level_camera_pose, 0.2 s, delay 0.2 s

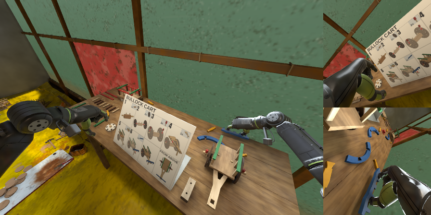R 437 522 478, 18 92 34, -87 -1 49, 38, tips 15 11 124, 15 82 125, 6 45 63, -10 41 57, -21 41 51. L -264 355 357, 2 97 25, -42 24 -88, 41, tips 15 -9 124, 15 -85 126, 6 -43 74, -10 -40 66, -22 -39 60. Base. Camera 580, 0 58 81, 100 0 0
R609631369518592534413499549038t500500500i500500500m500500500r500500500l500500500 L434589339502597525458524412041t500500500i500500500m500500500r500500500l500500500 B500500500

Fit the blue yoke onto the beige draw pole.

R607612366515597518427499568023t502529494i503471494m500501499r500501499l500501499 L434589339502597525458523412041t500501500m500500499
